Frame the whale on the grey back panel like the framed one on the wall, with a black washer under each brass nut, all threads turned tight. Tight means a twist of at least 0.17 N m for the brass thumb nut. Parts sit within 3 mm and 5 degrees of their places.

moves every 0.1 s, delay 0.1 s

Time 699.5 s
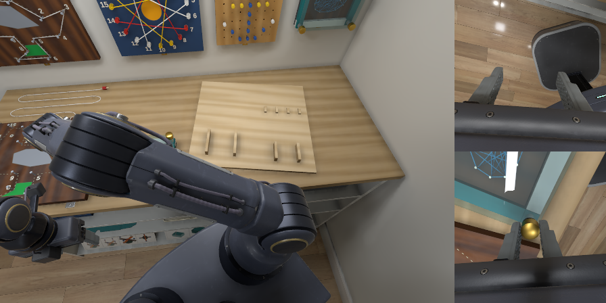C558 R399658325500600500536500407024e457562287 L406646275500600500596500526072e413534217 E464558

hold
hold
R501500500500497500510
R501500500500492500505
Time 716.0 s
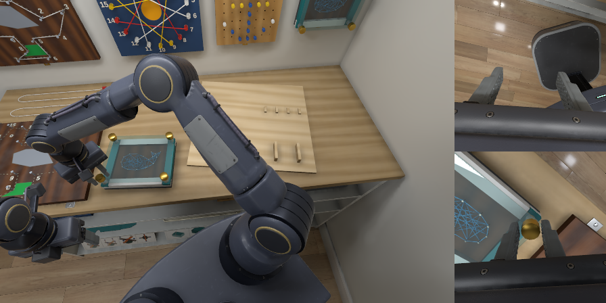C558 R399658325500600500433500426029e471569331 L406646275500600500596500526072e413534217 E464558

hold
hold
R501499500500502500471
R501499500500507500500
R501499500500525500500
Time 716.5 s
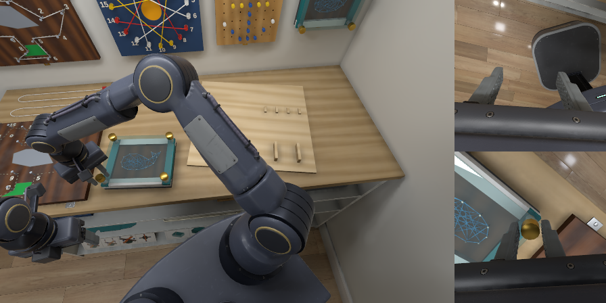C558 R399658325501600500430500429025e470569330 L406646275500600500596500526072e413534217 E464558

R501499500500543500500
R501499500500554500500
R501499500500557500500
R501499500500556500500
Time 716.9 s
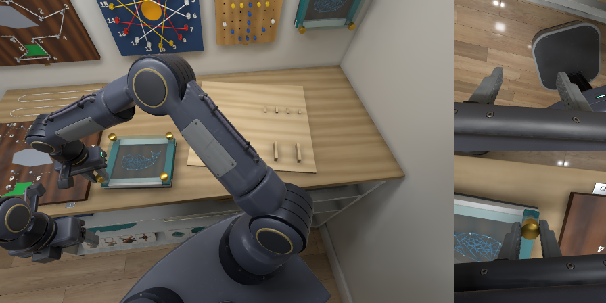C558 R399658325500600499401500490024e469566326 L406646275500600500596500526072e413534217 E464558

R501499500500555500500e495491482
R501499500500555500500
R501499500501556499500
R501499500500557499500
